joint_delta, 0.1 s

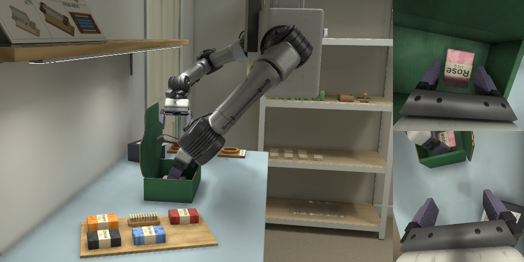R joints 57 69 -86 133 -110 50 -15, 348 -211 174, 11 49 -87, 98 -21 0, 94. L joints 47 22 -98 114 -162 84 87, 358 4 42, 43 -9 -90, -21 -98 0, 69. Torso joints 651. Base. Camera 419 1539 524, -9 -97 -21, -100 8 2

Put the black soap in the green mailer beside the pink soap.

R500500500500499500500500 L532503522566542562505500
